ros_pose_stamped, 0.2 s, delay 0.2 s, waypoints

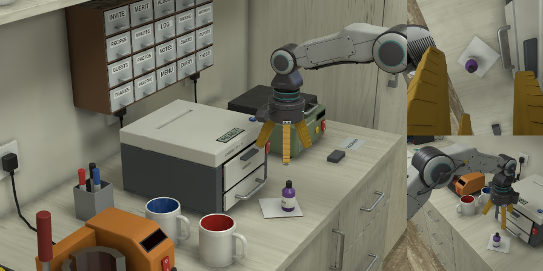R 588 -6 1022, 0 0 -100, 100 0 0, 100. Camera -85 1383 1731, 50 -77 -39, -84 -54 -1
pose: {position: {x: 0.5882, y: -0.0064, z: 1.0218}, orientation: {x: 0.706, y: 0.708, z: 0.001, w: 0.001}}
gripper: {position: 0.1002}

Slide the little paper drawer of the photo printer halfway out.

pose: {position: {x: 0.5898, y: -0.0064, z: 0.9972}, orientation: {x: 0.705, y: 0.709, z: 0.000, w: 0.002}}
